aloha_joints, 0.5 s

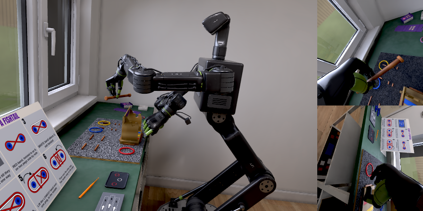R joints 45 -3 -87 112 3 -104 26, 323 114 76, 38 -36 -85, 57 81 -9, 11, tips 17 28 106, 18 66 108, 6 43 74, -10 40 66, -21 39 60. L joints 84 9 -78 82 63 -71 34, 536 -89 215, -2 3 -100, -78 62 3, 9, tips 15 -35 124, 23 -59 125, 7 -58 125, -10 -43 56, -22 -42 51. Torso joints 377. Base. Camera 285 1239 515, 1 -97 -24, -99 -3 10
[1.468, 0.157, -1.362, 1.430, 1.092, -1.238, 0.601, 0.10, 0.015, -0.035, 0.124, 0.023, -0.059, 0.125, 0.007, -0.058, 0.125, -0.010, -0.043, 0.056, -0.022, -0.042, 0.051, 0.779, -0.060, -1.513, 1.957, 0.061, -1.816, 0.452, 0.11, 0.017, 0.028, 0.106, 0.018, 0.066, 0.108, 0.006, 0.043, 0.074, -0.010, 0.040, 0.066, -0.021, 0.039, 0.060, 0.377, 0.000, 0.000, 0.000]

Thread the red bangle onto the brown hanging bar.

[1.513, 0.340, -1.176, 1.522, 1.416, -1.170, 0.052, 0.00, 0.015, -0.046, 0.120, 0.022, -0.054, 0.123, 0.006, -0.052, 0.122, -0.010, -0.043, 0.055, -0.021, -0.041, 0.052, 0.788, -0.133, -1.514, 1.834, 0.058, -1.775, 0.953, 0.12, 0.017, 0.028, 0.106, 0.018, 0.066, 0.108, 0.006, 0.044, 0.074, -0.010, 0.040, 0.066, -0.021, 0.039, 0.060, 0.376, 0.000, 0.000, 0.000]
